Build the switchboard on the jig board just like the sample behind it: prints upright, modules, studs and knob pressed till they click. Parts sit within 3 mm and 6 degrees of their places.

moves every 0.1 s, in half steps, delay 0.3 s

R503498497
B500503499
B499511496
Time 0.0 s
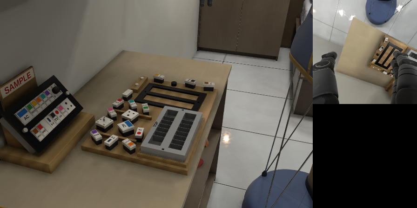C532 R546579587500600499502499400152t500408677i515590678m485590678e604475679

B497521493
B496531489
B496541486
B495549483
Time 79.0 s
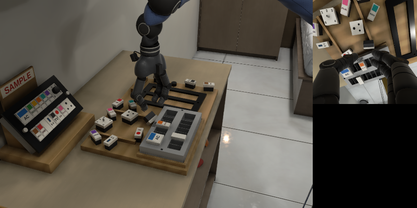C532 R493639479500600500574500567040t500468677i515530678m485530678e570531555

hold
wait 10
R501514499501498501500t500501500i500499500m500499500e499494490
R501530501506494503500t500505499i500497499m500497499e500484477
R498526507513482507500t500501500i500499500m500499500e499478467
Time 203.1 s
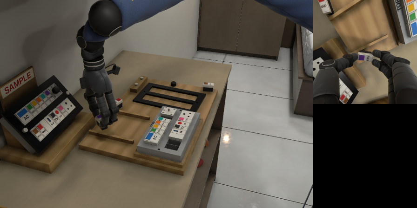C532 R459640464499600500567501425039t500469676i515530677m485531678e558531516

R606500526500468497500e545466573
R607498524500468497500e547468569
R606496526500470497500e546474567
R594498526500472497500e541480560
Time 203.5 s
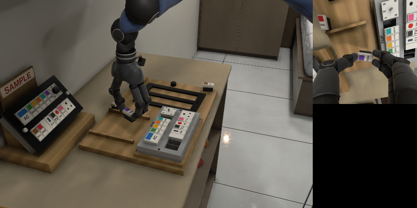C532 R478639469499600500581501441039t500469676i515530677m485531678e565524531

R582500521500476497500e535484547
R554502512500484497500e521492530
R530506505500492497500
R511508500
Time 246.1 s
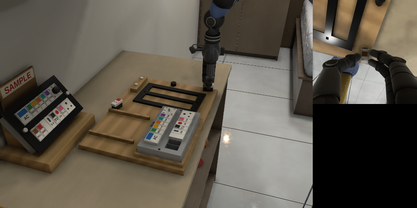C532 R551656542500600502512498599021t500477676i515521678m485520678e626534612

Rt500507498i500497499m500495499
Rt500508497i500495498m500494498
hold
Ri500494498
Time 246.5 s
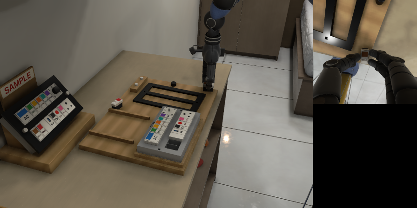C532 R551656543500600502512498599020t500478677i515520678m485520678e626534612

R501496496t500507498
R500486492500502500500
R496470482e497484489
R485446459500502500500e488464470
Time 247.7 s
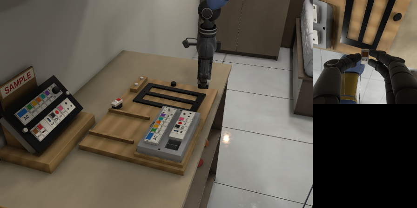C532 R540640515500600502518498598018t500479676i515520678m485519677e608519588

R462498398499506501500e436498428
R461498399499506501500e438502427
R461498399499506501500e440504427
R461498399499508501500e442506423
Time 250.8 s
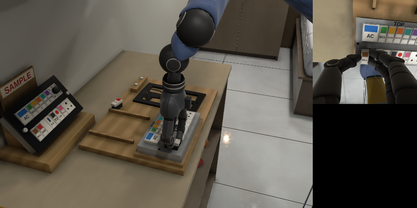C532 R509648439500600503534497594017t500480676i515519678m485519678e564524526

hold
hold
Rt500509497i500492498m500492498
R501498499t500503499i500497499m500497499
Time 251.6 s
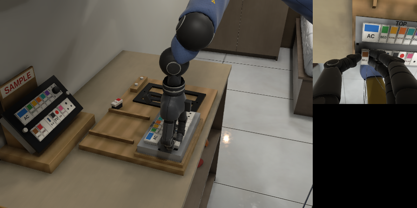C532 R509649439500600503534497594017t500480676i515520678m485519678e564524526

R501496499
R501488499i500501500
R501478499m500501500
R503472500501500499500
R507472504506500497500
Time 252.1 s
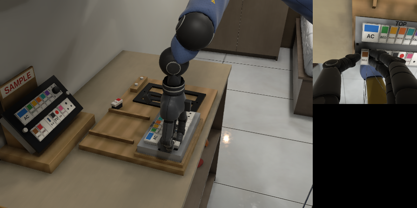C532 R509649440500600503534497594022t500477676i515522678m485521678e564524526

R510480513510500496500t500499500m500501500
R512488519514500495500
R511494520514500495500e506484463
R510498516511500495500
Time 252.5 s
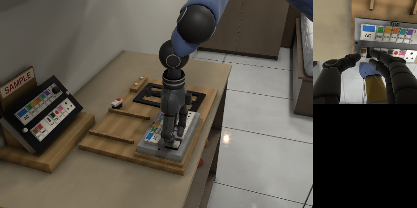C532 R510643441502600507534493594023t500477676i515523678m485522678e566520524

R507502507
R503506500503500500500
R501514499
R501520496
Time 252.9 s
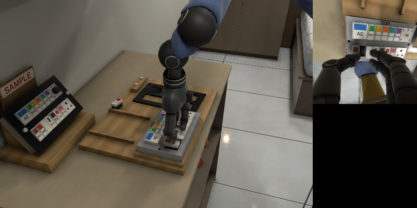C532 R512643445505599514533485593024t500476676i515523678m485523678e568517519

R501526496t500498501
R500534497t500496502
R500536500t500493504
R503536503t500490506
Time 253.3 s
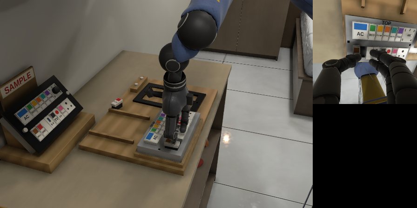C532 R512645445504599514534485593020t500480674i515523678m485523678e567518518

Rt500486508
R504530507t500484509
R504518510t500481509
R505508511t500479509
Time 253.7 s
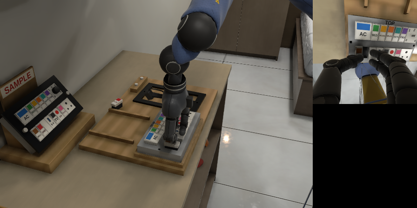C532 R512646443503599513533487593015t500485671i515523678m485523678e565520519

R506506509t500479508
R503506503t500481507
Rt500482505
Rt500483504
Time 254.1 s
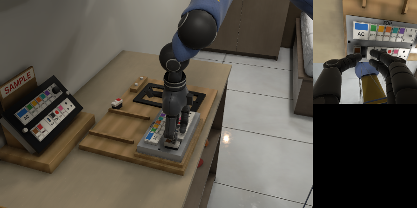C532 R512645445504599513534487593021t500479676i515523678m485523678e566519519

R501510499
Rt500489502
hold
R501502496t500491501
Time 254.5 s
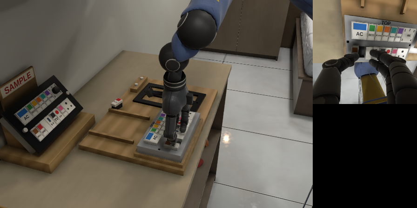C532 R512645445504599514533486593028t500472679i515523678m485523678e566519519

R501498496t500492501
R501500496t500495500
R503506497t500499500
R504516496t500501499
R504526496t500503499
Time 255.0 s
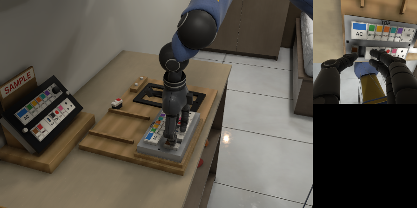C532 R512644445505599514534485593034t500466679i515523678m485523678e567519518

R504532496t500502500
R504538499t500502501
R504538501
Rt500499503
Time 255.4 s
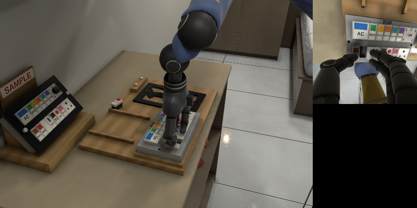C532 R512646444504599513534486593029t500471677i515523678m485523678e566519519

R508526509
R508518511
R508508511
R508502509t500499503
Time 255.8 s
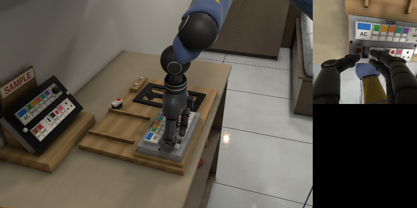C532 R512646443502599511534489593023t500477675i515523678m485523678e565521520

R507502504
R506502503t500503500
Rt500504499
Rt500505499
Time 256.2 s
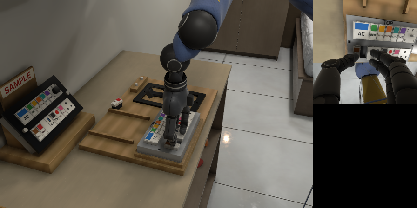C532 R512645445503599512534487593029t500471678i515523678m485523678e566520520

Rt500504499
Rt500504499
R503500500t500500499i500503500m500503500
R499490504t500489499i500512500m500511500e503494494
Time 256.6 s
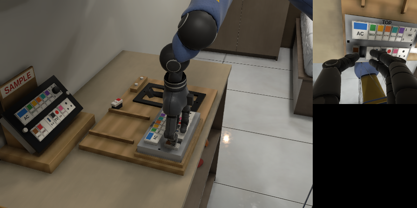C532 R513645445504599514534486593026t500474678i515523678m485523678e566519519

R491480511500502500500t500485499i500513500m500512500e508490500
R475482529499504501500t500489500i500510500
R458490552499506501500t500495500
R444496568497508503500
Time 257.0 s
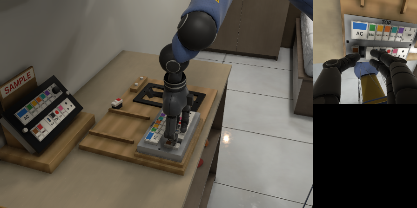C532 R512645446505599514534485593029t500474677i515526678m485526678e567519519

R435500577496510504500
R434498581496510504500
R434498581497510503500
R434498581497508503500
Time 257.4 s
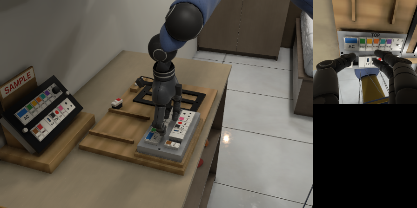C532 R503642456504599512538487592050t500463677i515535678m485535678e568519525

R434498581496508504500e495518532
R434498581496510504500e495518527
R434498581496510504500
R434498581496510504500
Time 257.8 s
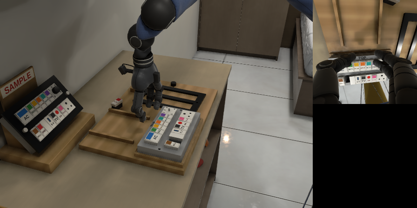C532 R486643477504600508545491589050t500463677i515536678m485535678e568523537

R434498581497508503500
R439498575497508503500
R445498567497508503500
R461502549499506504500
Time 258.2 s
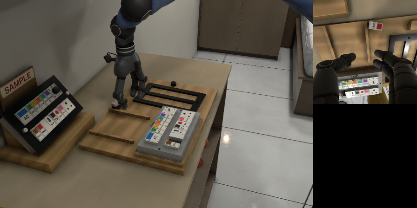C532 R471643496502600503552496585050t500463677i515536678m485535678e566528542

R478510527e484530510
R491516508e483536514
R499522501e484534512
R503516497
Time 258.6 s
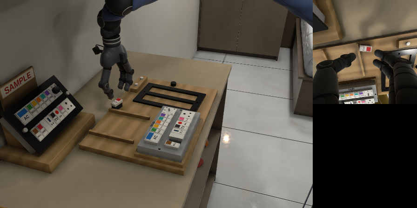C532 R461643509501600501556498583050t500463677i515536678m485535678e564532543

R501504496
hold
hold
hold
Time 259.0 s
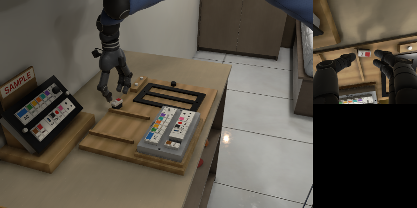C532 R460648510501600501556499583050t500463677i515536678m485535678e562537546

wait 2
R504502499
R506508497
R506520497
R503530497t500504500i500495500m500496500
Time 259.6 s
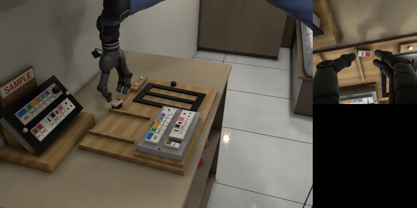C532 R460648510500600502556498583050t500463677i515536678m485535678e562537546

R501530499500502500500t500505500m500495500
R501520499t500505500i500494500m500495500
Rt500505500i500495500m500495500
R504500499t500502499i500498499m500499499
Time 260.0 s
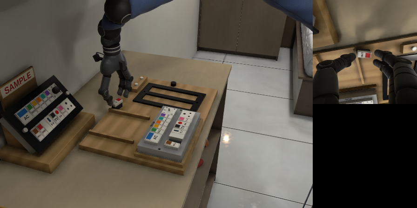C532 R460652510501600502556498583049t500464677i515535678m485535678e561539547

Rt500505498i500497499m500497499
Rt500508497i500495498m500495498
Rt500508498m500495499
Ri500494499
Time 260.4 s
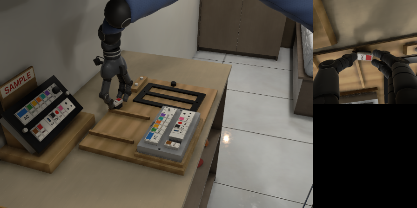C532 R460655510501600501557499582041t500467677i515531678m485531678e561541548

Rm500495499
hold
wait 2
R501498499
hold
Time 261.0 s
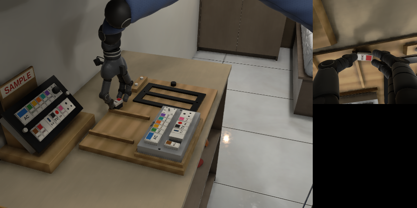C532 R460655510501600501557498582040t500468676i515530678m485530678e561541548

hold
R507488493500494500500
R513472485500488500500
R529442464500474500500
R545424443500456500500
R559432426500442500500
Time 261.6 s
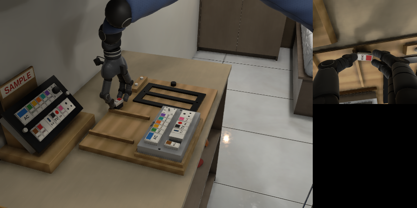C532 R461653509501600501553499585040t500468676i515530678m485530678e562539548

R565454418500436500500
R568478415499432499500
R569494414500432497500
R568498412499432499500e515466469
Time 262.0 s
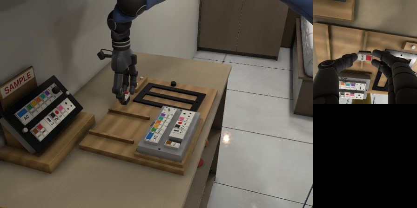C532 R471641497499600502521498598040t500468676i515530678m485530678e567528546

R568498412499432499500e515466469
R569496414499432499500
R568498415499432499500
R568498415499432499500
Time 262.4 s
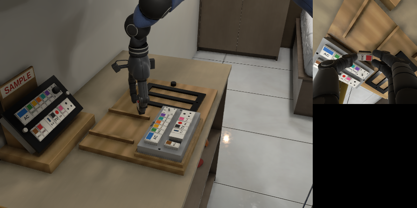C532 R486639478499600502469498595040t500468676i515530678m485530678e573518540

R568496415499432499500
R564498419499436499500
R554498432499446499500
R538500453499464499500
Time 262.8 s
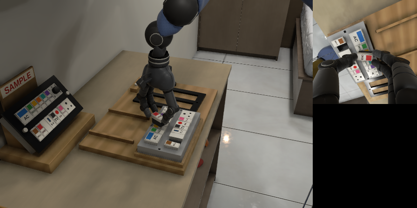C532 R501639459498600501426498567040t500468676i515530678m485530678e576511533

R522502473499480499500
R510506487499492499500
R503508494
hold
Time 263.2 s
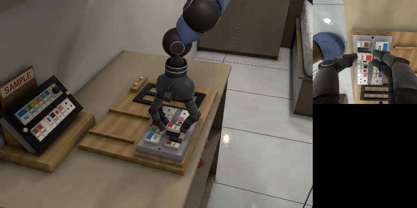C532 R511640446498600501407498537040t500468676i515530678m485530678e578506525

R501500499
hold
hold
hold
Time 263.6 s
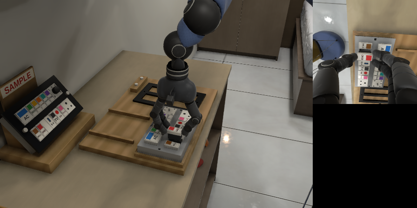C532 R511641445499600500406499535040t500468676i515530678m485530678e577507524

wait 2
R500500497499498501500t500511497i500491497m500492498
R501502496500498503500t500513497i500490497m500491498
R501508496500500503500i500489497m500490498
R501514496500500503500
R500518497
R501518499
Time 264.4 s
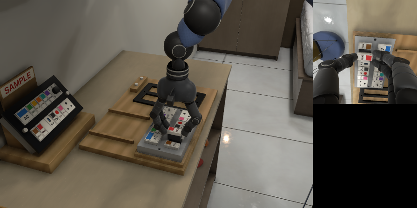C532 R511642445498600500406498534039t500468676i515530678m485530677e577507525

R503518497
R503516497
R501512499
R501512499
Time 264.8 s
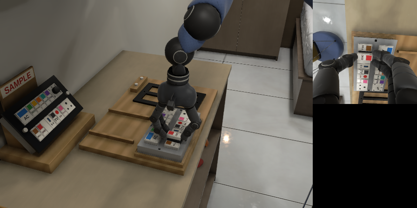C532 R511646445497600500406497534039t500469676i515530678m485530678e576509525

hold
hold
hold
hold
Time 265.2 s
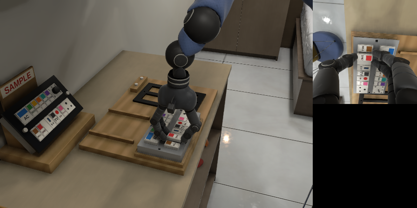C532 R511648445496600500406497534038t500469676i515530678m485530678e574511525

R503500497t500510497i500492498m500493498
R503498497t500503499i500497499m500498499
R503490497t500499500i500501500m500501500e504494499
R503480497t500498500i500502500m500502500
R497472500501500501500t500497500i500503500m500503500
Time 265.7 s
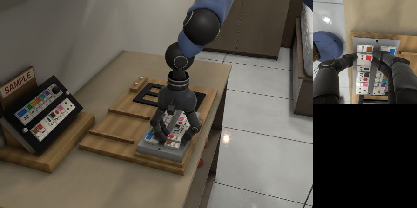C532 R511649445497600500406497534039t500468676i515530678m485530678e574511525

R490470504501500504500t500498500
R477478508504500510500t500498500
R467488512507500513500i500501500m500501500
R467494509507500513500i500501500m500501500
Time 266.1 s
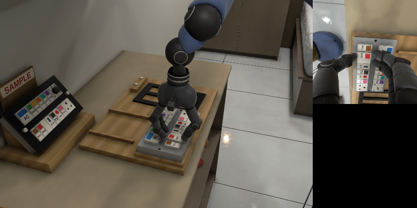C532 R510644445495600500406495534045t500465676i515533678m485533678e577508525

R476496507505500511500
R489500503
R497506500
R501512499
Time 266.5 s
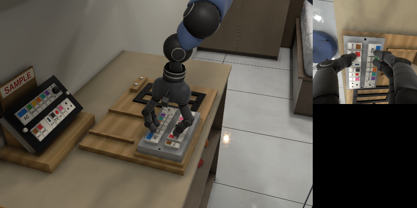C532 R503643448486599504407486534047t500464676i515534678m485534678e578506521

R503518497
R504528496t500498501
R504534499t500496502
R501536499t500493503
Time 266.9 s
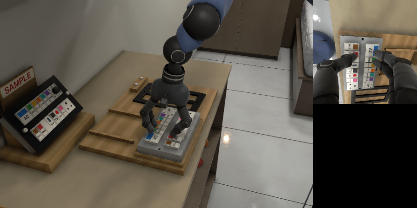C532 R503644448486599505407485534044t500467675i515534678m485534678e577507521

R500536500t500491504
Rt500490504
R499524499t500488505
R497512500t500487505
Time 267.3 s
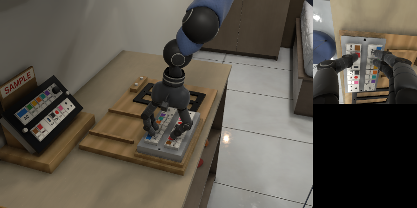C532 R504646448488599504407487534041t500470674i515534678m485534678e575509522

R497502500t500486505
R500498500t500487504
R501498499
R506500497t500490503
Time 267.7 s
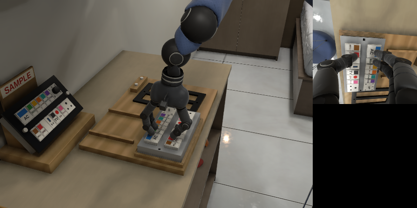C532 R503646448488599504407487534045t500467676i515534678m485534678e575509522

hold
Rt500493501
Rt500494500
R503502500t500505499i500496500m500497500
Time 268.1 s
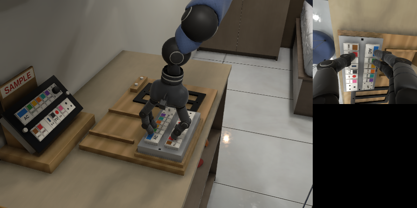C532 R503645448486599505407486534051t500461679i515534678m485534678e576507521

R504488504501506501500t500515499i500489500m500489500
R504474516500514503500i500489500
R505474540500530503500t500505498i500498500m500499500e517490526
R509484567500548503500t500508497i500494499m500495499
R511492586500562503500t500504499i500499500m500499500
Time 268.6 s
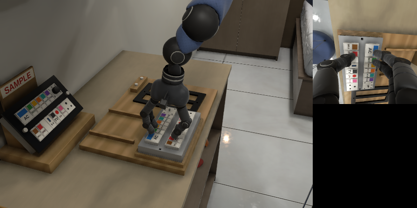C532 R503644449486599505408485535044t500465678i515531678m485531678e577507522

R511496601500572503500t500509498i500495499m500494499
R511498603499576504500t500510497i500493498m500493498
R512498602499576504500t500498501i500499501m500499501e513514568
R512498605497576503500t500499500i500499500m500499500e516516568
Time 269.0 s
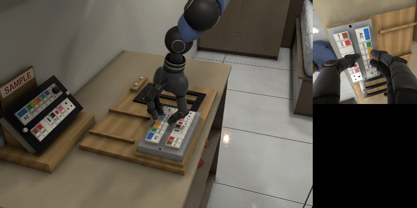C532 R504640463486599509425484564025t500476676i515523677m485524677e581506531

R511496603497576503500t500493503i500503502m500502502
R512498605497576503500
R511498603497576503500
R511498603496574501500t500499500i500501500e524526574
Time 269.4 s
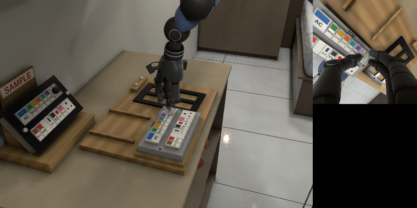C532 R507640487490599513473485595019t500479675i515520677m485521677e585509548

R511498603496574501500e528528575
R511498606494576503500e533532580
R512498605494576503500e537536581
R512498605493574501500e540538578
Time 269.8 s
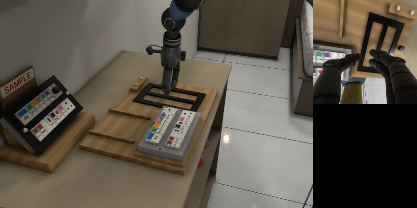C532 R509640514497599512537490592023t500476677i515522678m485522678e593515570

R511500603493574501500e541540577
R510508596493570501500e540544573
R510520585494562503500e533546566
R507534560496544501500e519544548
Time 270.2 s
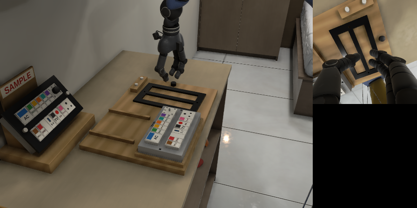C532 R512641535501600507578495563023t500476676i515522678m485522678e600521584

R505542534499524501500
R503538511500510500500
R503526500
R503512497
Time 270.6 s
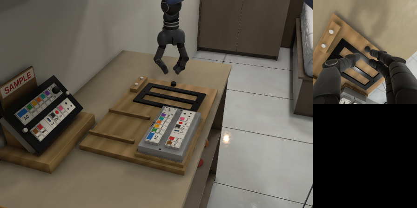C532 R513645553501600500598498522023t500476676i515522678m485522678e608530598

hold
R501498499
hold
hold
